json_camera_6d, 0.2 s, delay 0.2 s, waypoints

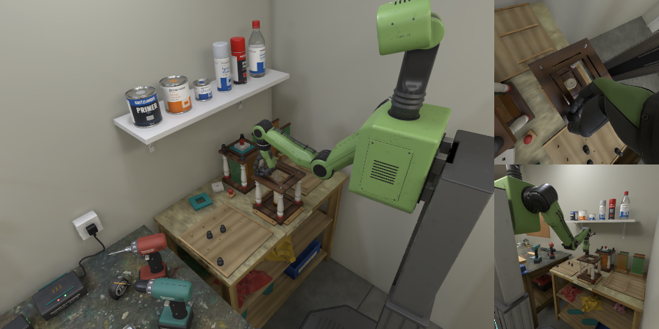R 55 24 1379, -50 57 65, 79 61 8, 21, tips 15 26 124, 24 59 125, 7 65 125, -10 41 61. Base. Camera 1067, -5 -81 -58
{"arm": {"position": [0.055, 0.024, 1.379], "rotation": [0.345, -0.551, 0.760, 0.792, 0.605, 0.079], "gripper": 0.021, "thumb": [0.015, 0.026, 0.124], "index": [0.024, 0.059, 0.125], "middle": [0.007, 0.065, 0.125], "ring": [-0.010, 0.041, 0.061]}, "base": [0.000, 0.000, 0.000]}

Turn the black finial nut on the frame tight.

{"arm": {"position": [0.052, 0.026, 1.380], "rotation": [0.339, -0.550, 0.763, 0.793, 0.604, 0.083], "gripper": 0.039, "thumb": [0.015, 0.019, 0.124], "index": [0.024, 0.074, 0.125], "middle": [0.007, 0.073, 0.125], "ring": [-0.010, 0.040, 0.064]}, "base": [0.000, 0.000, -0.001]}
